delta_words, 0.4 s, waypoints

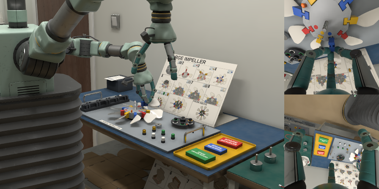R 57 242 1143, 0 100 0, -45 0 89, 142, tips 0 -82 147, 71 41 147, -71 41 147. L 29 496 1670, 23 97 7, -74 13 66, 6, tips 0 17 146, 10 -6 145, -2 -4 145. Base. Camera 584, 0 27 96, 100 0 0

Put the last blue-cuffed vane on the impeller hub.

R right 0 tipaway 0 L down 2 tipaway 0 close 6t500483491i486514489m503510496 B500500500
